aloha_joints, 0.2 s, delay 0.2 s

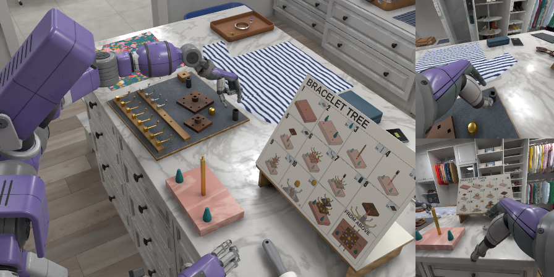R joints 19 65 9 120 -77 34 -173, 474 -220 1041, 20 74 -64, 91 11 41, 96, tips 15 -12 123, 21 106 124, 4 106 125, -13 107 122. L joints 101 59 -72 54 96 -46 20, 666 453 975, 19 -43 -88, -92 -39 0, 22, tips 15 -21 125, 15 -73 126, 6 -44 74, -10 -40 66. Torso joints 428. Base. Camera 388 -826 1904, 11 76 -64, 99 -15 0
[1.754, 1.029, -1.256, 0.935, 1.674, -0.797, 0.345, 0.23, 0.015, -0.021, 0.125, 0.015, -0.073, 0.126, 0.006, -0.044, 0.074, -0.010, -0.040, 0.066, 0.324, 1.136, 0.155, 2.096, -1.337, 0.589, -3.014, 1.00, 0.015, -0.012, 0.123, 0.021, 0.106, 0.124, 0.004, 0.106, 0.125, -0.013, 0.107, 0.122, 0.428, 0.000, 0.000, 0.000]

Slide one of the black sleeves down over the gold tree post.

[1.723, 1.013, -1.258, 0.939, 1.663, -0.760, 0.361, 0.23, 0.015, -0.021, 0.124, 0.015, -0.072, 0.126, 0.006, -0.043, 0.074, -0.010, -0.040, 0.066, 0.324, 1.135, 0.155, 2.097, -1.338, 0.589, -3.014, 1.00, 0.015, -0.012, 0.123, 0.021, 0.106, 0.124, 0.004, 0.106, 0.125, -0.013, 0.107, 0.122, 0.428, 0.000, 0.000, 0.000]
